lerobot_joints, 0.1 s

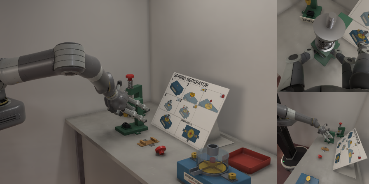R joints 78 74 68 117 71 -29 -42, 669 -141 918, 66 18 -73, 30 -95 3, 33, tips 0 -29 176, 30 111 167, 0 26 178, -30 111 167. Torso joints 817. Base. Camera -625 -1369 1528, 72 64 -27, 65 -76 -3
{"j1.pos": 77.8, "j2.pos": 74.0, "j3.pos": 67.5, "j4.pos": 116.9, "j5.pos": 70.9, "j6.pos": -29.3, "j7.pos": -41.8, "grip.pos": 21, "thumb_x.pos": 0.0, "thumb_y.pos": -29.5, "thumb_z.pos": 175.8, "index_x.pos": 30.3, "index_y.pos": 111.5, "index_z.pos": 167.0, "middle_x.pos": 0.0, "middle_y.pos": 26.4, "middle_z.pos": 178.2, "ring_x.pos": -30.3, "ring_y.pos": 111.4, "ring_z.pos": 167.0, "t1.pos": 817.3, "forward.pos": 0.0, "left.pos": 0.0, "turn_left.pos": 0.0}

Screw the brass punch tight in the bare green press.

{"j1.pos": 77.5, "j2.pos": 77.5, "j3.pos": 70.4, "j4.pos": 119.4, "j5.pos": 63.4, "j6.pos": -41.0, "j7.pos": -24.0, "grip.pos": 21, "thumb_x.pos": 0.0, "thumb_y.pos": -29.6, "thumb_z.pos": 176.1, "index_x.pos": 30.3, "index_y.pos": 122.0, "index_z.pos": 159.2, "middle_x.pos": 0.0, "middle_y.pos": 26.8, "middle_z.pos": 178.2, "ring_x.pos": -30.3, "ring_y.pos": 121.9, "ring_z.pos": 159.2, "t1.pos": 817.3, "forward.pos": -0.1, "left.pos": 0.0, "turn_left.pos": 0.0}
